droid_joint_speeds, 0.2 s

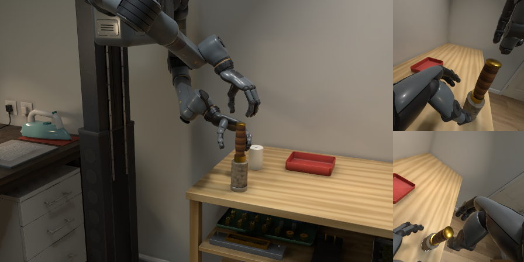R joints 70 44 -100 121 25 -76 112, 482 -7 278, 0 0 -100, 100 -4 0, 55, tips 17 11 124, 27 82 125, 6 83 125, -16 83 121. L joints -12 23 -52 95 -55 -43 142, 435 42 140, 45 -54 -71, -76 -65 1, 77, tips 17 -1 123, 28 -94 125, 6 -94 125, -17 -94 121. Torso joints 914. Base. Camera 1063 -1261 601, -50 82 -28, 86 52 0

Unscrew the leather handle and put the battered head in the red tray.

[-0.16, -0.17, -0.09, -0.20, -0.20, 0.04, 0.08, 0.46, 0.000, 0.005, 0.000, 0.000, 0.000, 0.000, 0.000, 0.000, 0.000, 0.000, 0.000, 0.000, 0.27, -0.34, -0.01, -0.65, -0.19, 0.13, 0.26, 0.23, 0.000, 0.000, 0.000, 0.001, 0.006, 0.002, 0.000, 0.005, 0.000, 0.000, 0.000, 0.000, 0.000, 0.000, 0.000, 0.00]
